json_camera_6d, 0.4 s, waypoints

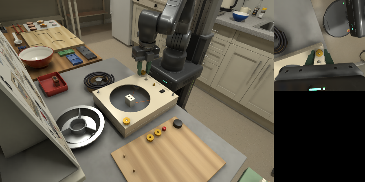R 30 -91 747, -8 76 64, 91 -21 36, 31. Base. Camera 1345, 8 -76 -65
{"arm": {"position": [0.030, -0.091, 0.747], "rotation": [-0.409, -0.613, 0.675, 0.909, -0.211, 0.360], "gripper": 0.031}, "base": [0.000, 0.000, 0.000]}

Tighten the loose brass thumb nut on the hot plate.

{"arm": {"position": [0.030, -0.091, 0.747], "rotation": [-0.974, -0.195, 0.118, 0.215, -0.618, 0.756], "gripper": 0.031}, "base": [0.000, 0.000, 0.000]}
